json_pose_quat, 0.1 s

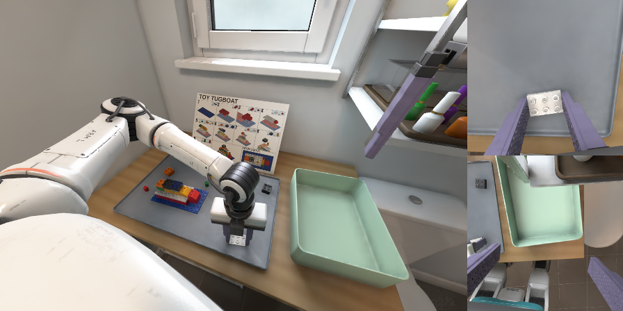R 426 -112 359, 0 0 -100, 0 -100 0, 128. L 318 137 18, 0 0 -100, 38 -92 0, 47. Base. Head 31 40. Camera 142 44 510, 65 40 -64, 52 -85 0
{"right": {"position": [0.426, -0.112, 0.359], "rotation": [0.000, -1.000, 0.000, 0.000], "gripper": 0.128}, "left": {"position": [0.318, 0.137, 0.018], "rotation": [0.001, 0.981, 0.195, -0.001], "gripper": 0.047}, "base": [0.000, 0.000, 0.000], "head": [0.549, 0.699]}

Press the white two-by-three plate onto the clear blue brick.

{"left": {"rotation": [0.001, 0.981, 0.195, 0.000], "gripper": 0.062}}
